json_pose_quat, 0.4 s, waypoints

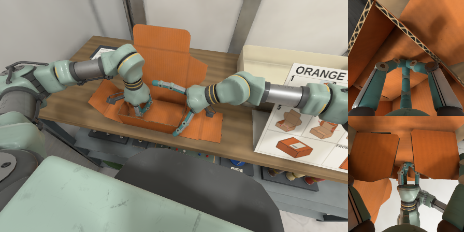R 422 148 921, -7 83 -56, -89 21 41, 142, tips 0 -108 127, 92 53 131, -94 54 130. L 405 269 854, 0 1 -100, 22 97 1, 0, tips 0 6 143, 6 -3 143, -5 -3 143. Base. Head 19 55. Camera 92 24 1363, 54 18 -82, 32 -95 0
{"right": {"position": [0.422, 0.148, 0.921], "rotation": [0.217, -0.474, 0.745, 0.416], "gripper": 0.142, "thumb": [0.000, -0.108, 0.127], "index": [0.092, 0.053, 0.131], "middle": [-0.094, 0.054, 0.130]}, "left": {"position": [0.405, 0.269, 0.854], "rotation": [0.002, 0.112, 0.994, 0.004], "gripper": 0.000, "thumb": [0.000, 0.006, 0.143], "index": [0.006, -0.003, 0.143], "middle": [-0.005, -0.003, 0.143]}, "base": [0.000, 0.000, 0.000], "head": [0.325, 0.966]}

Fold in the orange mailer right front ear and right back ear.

{"right": {"position": [0.422, 0.148, 0.933], "rotation": [0.224, -0.469, 0.738, 0.430], "thumb": [0.000, -0.106, 0.130], "index": [0.095, 0.056, 0.129], "middle": [-0.095, 0.054, 0.130]}, "left": {"position": [0.403, 0.267, 0.844], "rotation": [-0.003, 0.117, 0.993, -0.005], "gripper": 0.007, "thumb": [0.000, -0.007, 0.136], "index": [-0.011, 0.007, 0.131], "middle": [0.012, 0.007, 0.131]}, "base": [0.000, 0.000, -0.001]}
